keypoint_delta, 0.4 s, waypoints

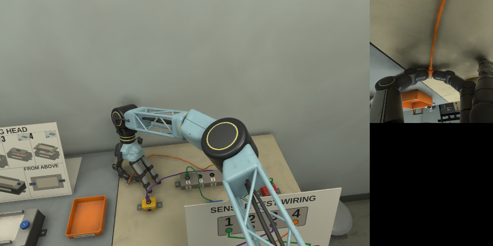R -261 858 562, -5 91 -40, 93 -10 -36, 7, tips 0 -18 159, 30 111 168, 0 12 160, -30 105 172. Base. Camera 1719, -3 69 72, 100 4 0

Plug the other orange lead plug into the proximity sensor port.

R509449502533510520517507520t500519487i500489506m500472480r500492504 B500500500
